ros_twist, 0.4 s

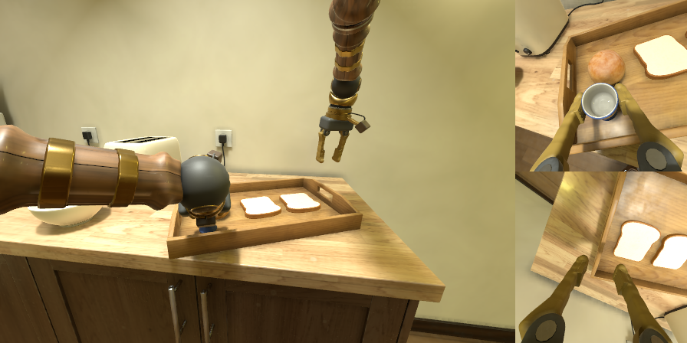R 498 -601 159, 16 -6 -98, 39 92 1, 42. L 552 -215 72, 74 -32 -59, -40 -92 0, 43. Camera 164 -58 281, 76 -59 -28, -61 -79 1

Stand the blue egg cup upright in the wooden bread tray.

right_twist: {linear: {x: 0.000, y: 0.000, z: 0.000}, angular: {x: 0.00, y: 0.00, z: 0.00}}
right_gripper: {position: 0.042}
left_twist: {linear: {x: 0.001, y: 0.001, z: -0.019}, angular: {x: 0.00, y: 0.00, z: 0.00}}
left_gripper: {position: 0.066}
